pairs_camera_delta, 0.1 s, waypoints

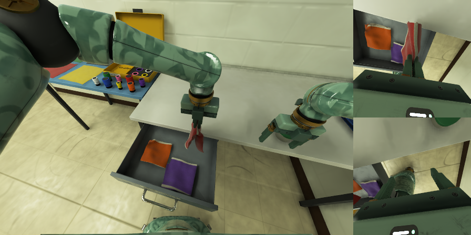R 382 92 448, 0 67 74, 96 20 -18, 94. L 77 27 442, 6 67 74, 96 15 -22, 4. Base. Head 0 49. Camera 1298, 0 -66 -75

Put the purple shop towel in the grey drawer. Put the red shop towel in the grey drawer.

R: position x=+46 y=-19 z=+14 rotation rx=-4.3 ry=-0.8 rz=+0.4 | L: position x=+19 y=+15 z=+3 rotation rx=-0.4 ry=+0.5 rz=-0.3 grip=-1 | base forward=+0 left=+0 turn_left=+0.0 | head pan=-0.9 tilt=-0.1
